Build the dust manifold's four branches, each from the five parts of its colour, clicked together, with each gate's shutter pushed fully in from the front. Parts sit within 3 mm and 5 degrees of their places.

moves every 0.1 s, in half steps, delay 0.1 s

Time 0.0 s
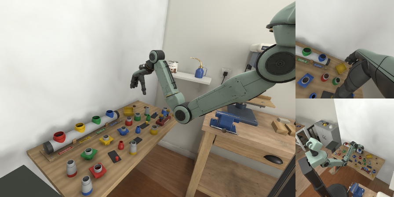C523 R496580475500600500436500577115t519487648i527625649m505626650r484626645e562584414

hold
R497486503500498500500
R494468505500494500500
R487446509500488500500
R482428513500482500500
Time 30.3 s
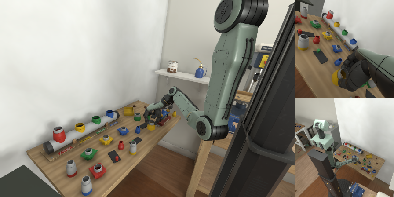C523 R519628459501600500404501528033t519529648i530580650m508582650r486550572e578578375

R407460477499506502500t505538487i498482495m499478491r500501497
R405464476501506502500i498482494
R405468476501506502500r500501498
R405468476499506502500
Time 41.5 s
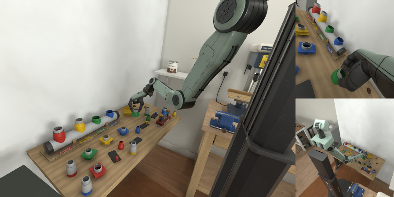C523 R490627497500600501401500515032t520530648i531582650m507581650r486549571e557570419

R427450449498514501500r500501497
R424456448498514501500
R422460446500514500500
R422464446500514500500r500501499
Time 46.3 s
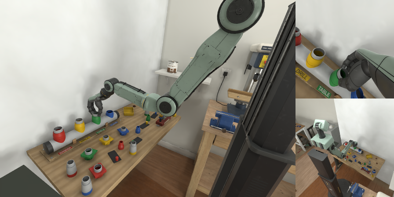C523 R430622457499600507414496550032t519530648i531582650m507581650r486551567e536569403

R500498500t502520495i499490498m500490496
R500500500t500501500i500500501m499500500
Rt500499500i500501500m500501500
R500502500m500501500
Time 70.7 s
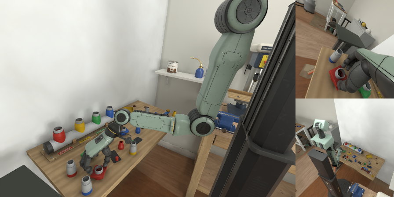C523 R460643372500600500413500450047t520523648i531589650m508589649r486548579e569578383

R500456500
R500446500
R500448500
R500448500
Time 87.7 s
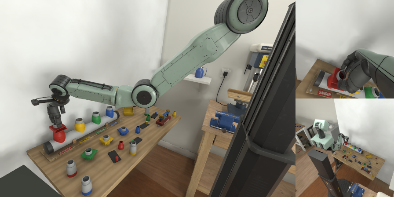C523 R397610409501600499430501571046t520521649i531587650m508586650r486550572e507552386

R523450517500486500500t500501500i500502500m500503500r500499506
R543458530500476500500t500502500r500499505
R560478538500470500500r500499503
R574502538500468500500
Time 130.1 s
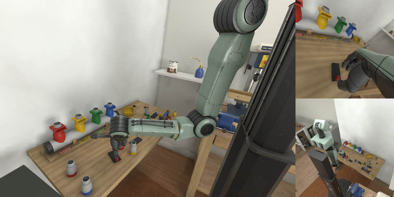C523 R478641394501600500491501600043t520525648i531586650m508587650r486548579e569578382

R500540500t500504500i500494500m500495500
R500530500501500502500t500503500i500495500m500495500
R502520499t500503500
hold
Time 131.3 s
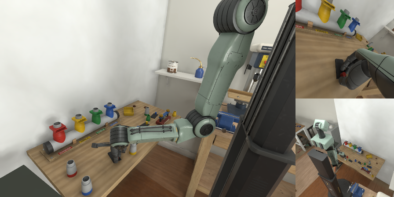C523 R478649394500600500492500600018t520537648i531574650m508574650r486548580e568578382

Ri500495500m500496500
Rt500503500i500495500m500495500
Rt500504500i500495500m500495500
Ri500495500m500495500
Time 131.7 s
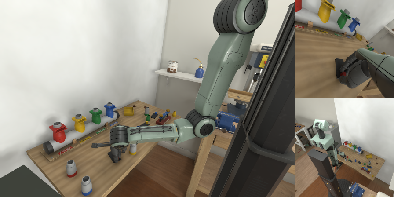C523 R478649394500600500491500600009t520540649i531568650m508568650r486548580e568578382

Rt500501500i500499500m500499500
R500500500t500505499i499498499m500498499r500500499
Rt501509497i499497498m500497497r500500496
R500496500t501512496i499495498m500495497
R498476501r500500496
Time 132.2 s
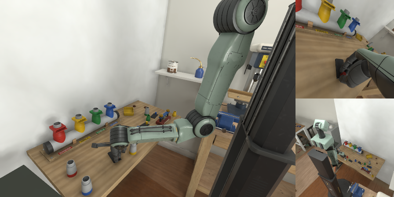C523 R478648394500600500491500600007t520541648i531566650m508568649r486548576e568578382

R492454500500498500500i499494498m499494498r500500497
R469436500500492500500r500500497
R444426500502488499500r500501497
R428426501502488499500
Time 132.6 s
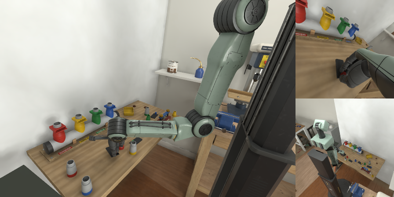C523 R471635394500600500486500599006t520542648i531566650m508567650r486549573e564578381

R419434501499486498500m500494497r500501497
R416440502500484500500
R416444502500484500500r500501497
R413446498500486500500
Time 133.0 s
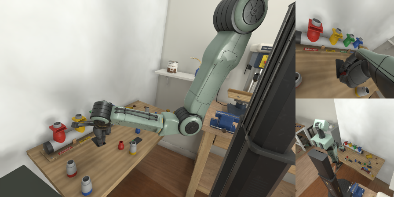C523 R453622394501600500475500597006t520542648i531566650m508567650r486550569e549575379

R411450499501486502500
R409452499501484502500r500501499
R410456497501486502500
R418464495501488502500
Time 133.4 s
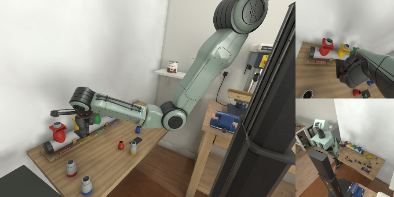C523 R433611394501600500465500593006t520542648i531566650m508567650r486551568e532569377

R429474496501490502500
R448490497498492501500
R466504497
R485508498501498502500
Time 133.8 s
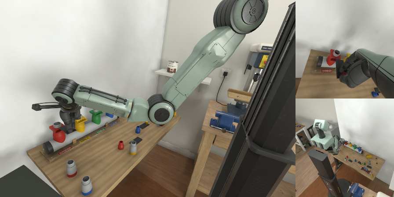C523 R421609393501600500459501591006t520542648i531566650m508567650r486551568e521563377

hold
hold
hold
R500510500500496500500
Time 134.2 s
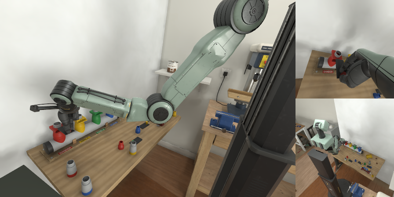C523 R420609393500600500459500591006t520542648i531566650m508567650r486551568e521563377

R499520498498492499500
R499524498498494499500
R500520500
R500512500
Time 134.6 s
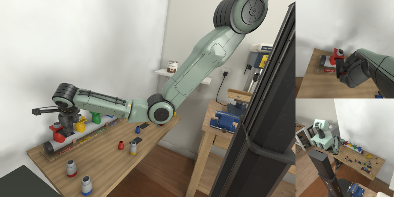C523 R420614393501600499455501589006t520542648i531566650m508567650r486551568e522564377

hold
hold
R491500504
R484500508
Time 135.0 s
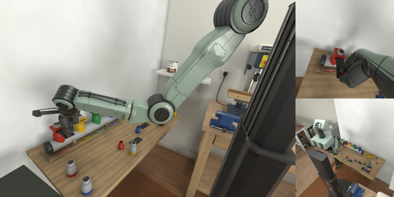C523 R419614393501600499455501589006t520542648i531565650m508567649r486551568e521563377

hold
R497502503
hold
hold
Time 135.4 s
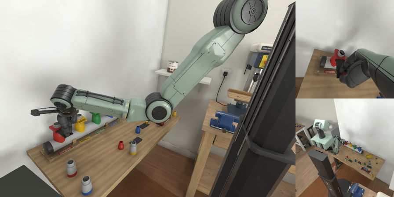C523 R418614394501600499455501589006t520541648i531565650m508567649r486551568e520562378

R493498504
R482500511
R474500517
R468500521502500501500
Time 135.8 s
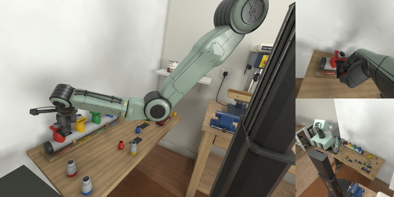C523 R414614396501600499455501589006t520541648i531565650m508567649r486551568e517560378

R470500520
R474498517
R480498511
R487498507
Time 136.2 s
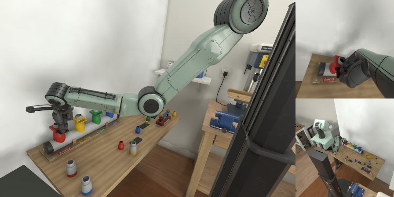C523 R408614400501600500455500589006t520542648i531565650m508567649r486551568e512556379

R495500505
hold
R500500500
hold
Rt500508498i499496499m500496498
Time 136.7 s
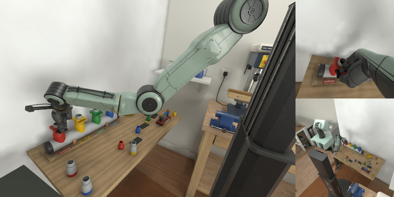C523 R408614401500600500455500589006t520542648i531565650m508567649r486551568e511556380

Rt500503500i500499500m500499500
Rt500499500i500501500m500501500
hold
Ri500501500m500501500
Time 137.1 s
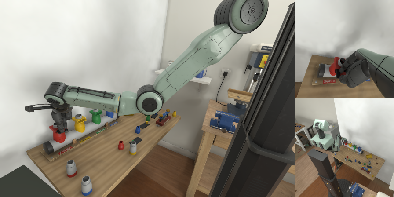C523 R408614401500600500455500589009t520540648i531567650m508569650r486551568e511556380

Rt500499500i500501500m500501500
Rt500497500i500503500m500503500
hold
Rt500499500i500503500
Rt500501500i500503500
Rt500502500
R500496500t500502500
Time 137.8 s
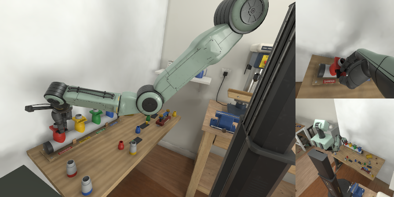C523 R408614400500600500455500589013t520538648i531569649m508571650r486551568e511556380

R502488499
R502470499r500499501
R505452503500498500500i500503500m500502500r500498506
R524448519500494500500r500497508
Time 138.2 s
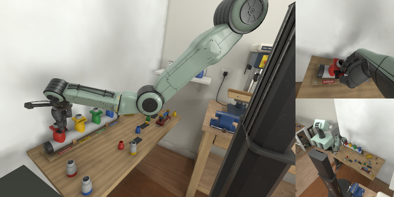C523 R408608401500600500454500589013t520539648i531572650m508572650r486550570e512557380

R545456536500488500500t500499500r500498508
R561470550500484500500r500499506
R574482559499482498500
R581494563499480498500
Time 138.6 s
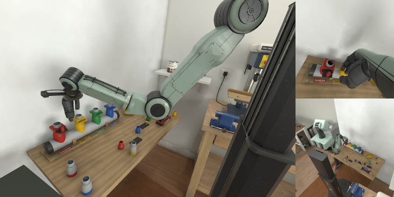C523 R421600411500600500445500583016t520539648i531574650m508573650r486548579e524565385

R581502565500480500500r500500501
R581508565500480500500
R579510564499478498500
R579512564499478498500
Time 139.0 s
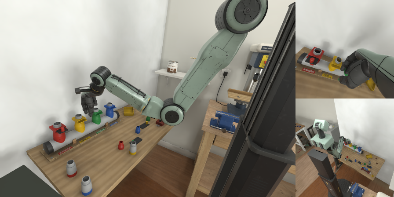C523 R438601425500600500432500573016t520539648i531574650m508573650r486548579e542573390

R580516566502478499500
R579518564502476499500
R579518564500476500500
R579518564500476500500
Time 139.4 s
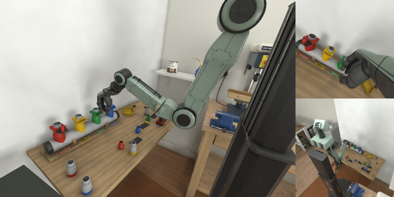C523 R456605439500600500419500559016t520539648i531574650m508573650r486548579e557577391

R578522562500476500500
R577524562501476498500
R577524562501476498500
R577526562500478500500
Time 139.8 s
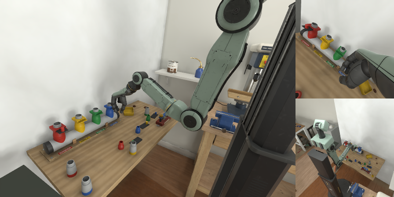C523 R473609453500600500410500543016t520539648i531574650m508573650r486548579e565578391

R578528562500478500500
R577528562501476498500
R577530562501476498500
R574534561501478498500
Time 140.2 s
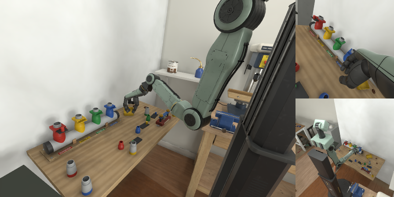C523 R491616467499600500403499526016t520539648i531574650m508573650r486548579e568578394

R574536559499478498500
R574538559500480500500
R574540559502480499500
R566544553501482498500
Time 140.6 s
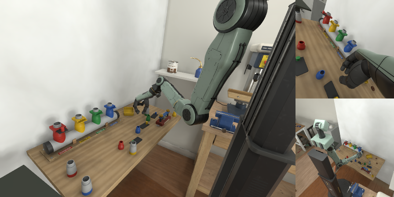C523 R507625480499600500401499510016t520539648i531574650m508573650r486548579e568577401

R555546545501486498500
R539542531501488498500
R521534517499492498500
R508522508499496498500
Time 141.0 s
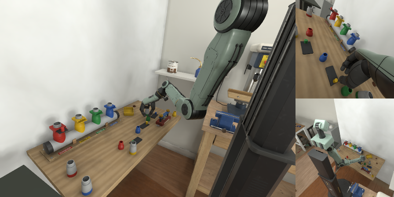C523 R517634487500600499400500501016t520539648i531574650m508573650r486548579e568575409

R502510501
R500500500502500499500
hold
R500500500t500499500i500501500m500502500
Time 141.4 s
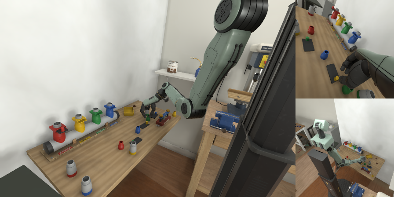C523 R517635487500600500400500500016t520539648i531574650m508573650r486548579e568575409

R500516500t500495500i500504500m500505500
R500542500i500505500m500505500
R500552500t500496500m500504500
R500544500
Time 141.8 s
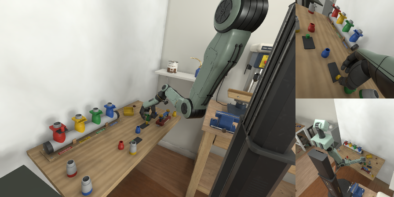C523 R517642487500600500400500500026t520534648i531578650m508579650r486548579e568575410

R500532500
R499524498
R500514500
R500504500
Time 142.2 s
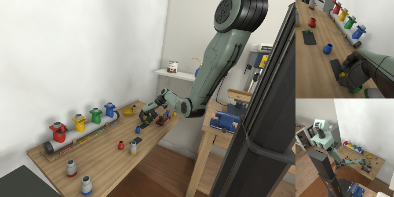C523 R517648487500600500400500500027t520533648i531579650m508579650r486548579e568574411

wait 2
R500504500t500502500i500499500m500498500
R500506500t500504500i500496500m500495500
R500504500t500504500
Rt500504500i500496500m500495500
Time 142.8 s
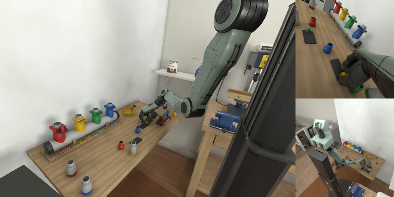C523 R517649487500600500400500500021t520536648i531577650m508576650r486548579e568574411

Rt500503500i500496500m500495500
Rt500503500i500496500m500495500
Rt500503500i500496500m500495500
Rt500503500i500496500m500495500
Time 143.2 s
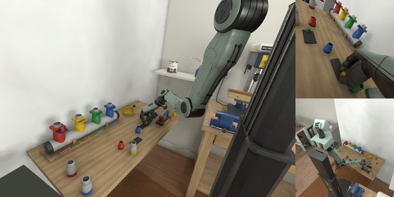C523 R517649487500600500400500500012t520540648i531572650m508570650r486548579e568574411

Rt499503500i500496500m500495500
Rt499499500i500495500m500499500
Rt500503499i499499500m500499499
R499496498t501509498i499499499m500497498r500501497
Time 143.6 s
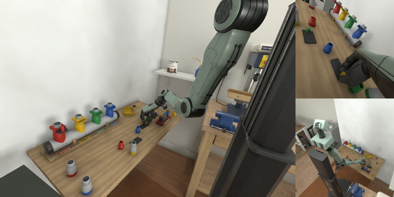C523 R517649487500600500400500500009t519540649i531568650m508567650r486548579e568574411

R498476499500502500500t501511497i499498499m500496498r500500496
R491454496500508500500t501507498
R469438483500516500500t500507498i499495498m499495498r500500497
R445432471500526500500t500508498r500500497
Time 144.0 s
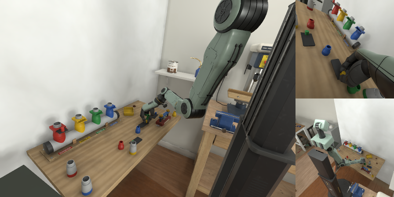C523 R515642487500600500400500505007t520542648i531569650m508567650r486548576e568576406

R430436463500532500500t500509497i499495498r500500497
R425442458500534500500t501511497i499495498m500495498r500501497
R424448456501534502500i499494498r500501497
R428452453499534502500r500501497
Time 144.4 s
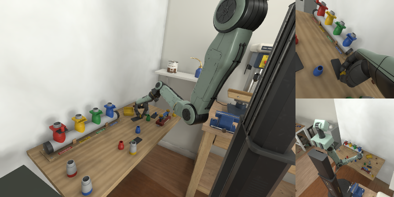C523 R500628478501600501404501529005t520543648i531569650m508566650r486549572e568577396

R429456451499534502500t500510497r500501497
R429460451501536502500
R430464448500536500500
R433464450498534501500r500502499
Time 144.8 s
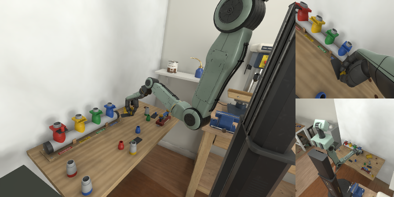C523 R484619467501600501416500554005t520543648i531569650m508566650r486550568e567578391

R435464449499534502500
R436468447499536502500
R435470443499536502500
R435470441500534500500
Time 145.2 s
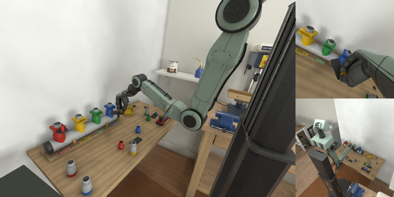C523 R469611456500600500433500574005t520543648i531569650m508566650r486552567e561577391

R436474436500534500500
R435476434498536501500
R436478432498536501500
R435482428498534501500
